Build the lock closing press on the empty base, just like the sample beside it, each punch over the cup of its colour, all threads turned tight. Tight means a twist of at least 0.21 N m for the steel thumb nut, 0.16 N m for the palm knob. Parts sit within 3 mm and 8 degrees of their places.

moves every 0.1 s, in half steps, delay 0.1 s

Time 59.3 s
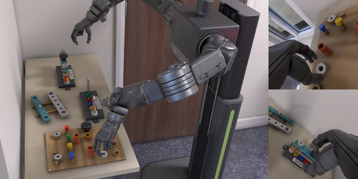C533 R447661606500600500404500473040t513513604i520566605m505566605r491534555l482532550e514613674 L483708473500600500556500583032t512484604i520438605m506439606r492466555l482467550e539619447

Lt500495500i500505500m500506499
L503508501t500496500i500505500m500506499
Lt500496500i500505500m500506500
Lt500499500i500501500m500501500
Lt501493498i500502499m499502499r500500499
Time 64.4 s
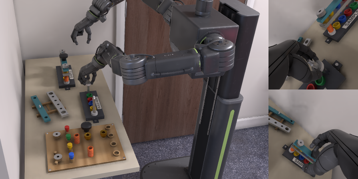C533 R447661606500600500404500473040t513513604i520566605m505566605r491534555l482532550e514613674 L457697572500600508600500501019t513477604i520445605m505446605r491465547l482465543e509639499

L503536492527500501500
L503540492522500501500
L503544492516500502500
L502540495
L502530495t499490498i498507498m500505498r500499500
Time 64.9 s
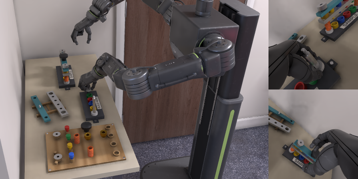C533 R447661606500600500404500473040t513513604i520566605m505566605r491534555l482532550e514613674 L457705572499597526600500501019t514477604i520444605m505447605r491465547l482465543e512648493

Lt500497499i499502499m500502499r500499500
Lt500501500i500499500m500499500r500501500
Lm500498500r500501500
Lt500502500i500498500m500497501
Lt500502500i500498500m500496501
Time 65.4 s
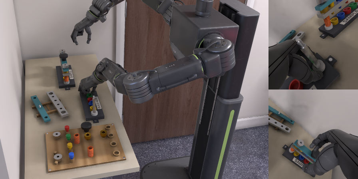C533 R447661606500600500404500473040t513513604i520566605m505566605r491534555l482532550e514613674 L457709571499596527600500501022t514479604i520443606m505446605r492465547l482465543e513651493

Lt500505500i500495500m500492500r500500501l500501501
Lt500503500m500491500r500501503l500500502
Lt499502500m500492500r500501506l500502504
L502496499m500498500l500501502
L504484498l501501504
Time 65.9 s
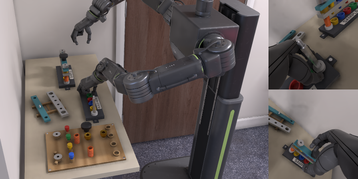C533 R447661606500600500404500473040t513513604i520566605m505566605r491534555l482532550e514614674 L457709571499596527600500501033t513483604i520438606m505437605r492466550l481466545e513651493

L503470501498500501500r500500502
L503456501487500499500r500500502l501501503
L502450504473500499500m500501500l500500501
L502448504462500499500r500500501l500500501
L502448505458500499500r500500501
